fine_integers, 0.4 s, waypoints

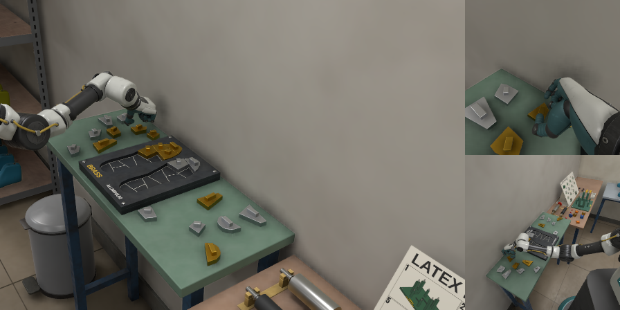R 659 -362 38, 19 29 -94, 92 -38 6, 22, tips 17 21 107, 17 73 107, 7 43 74, -10 40 66, -21 39 60. Base. Camera -681 -1198 829, 81 29 -50, 37 -92 7
65938,-36220,3825,-24533,-16552,-4865,2160,1689,2144,10659,1654,7281,10748,666,4327,7375,-998,4047,6576,-2101,3922,5980,0,0,0

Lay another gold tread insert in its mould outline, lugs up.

65908,-36223,3308,-24542,-16598,-4835,2168,1659,2101,10695,1648,7285,10742,667,4342,7348,-1001,4047,6571,-2070,3924,5998,-6,-17,0
